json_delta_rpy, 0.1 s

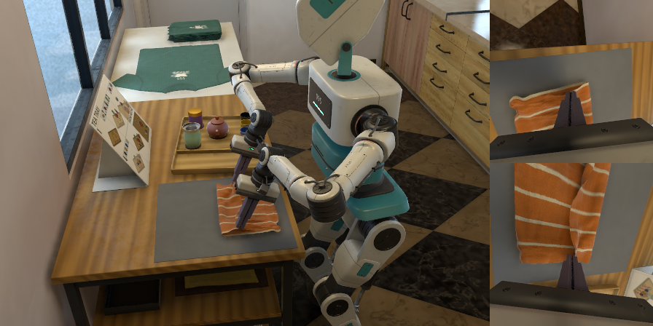R 410 -102 856, 38 -4 -92, 92 -9 38, 2. L 443 139 854, 39 -4 -92, 91 -9 39, 2. Base. Camera 663 1369 1872, -16 -83 -53, -98 21 -3

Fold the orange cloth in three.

{"right": {"position": {"x": -2.2, "y": 0.5, "z": -2.5}, "rotation": {"roll": -0.3, "pitch": -0.4, "yaw": 0.0}, "grip": 0.23}, "left": {"position": {"x": -1.0, "y": -0.5, "z": -2.9}, "rotation": {"roll": 0.1, "pitch": -0.2, "yaw": 0.0}, "grip": 0.24}}
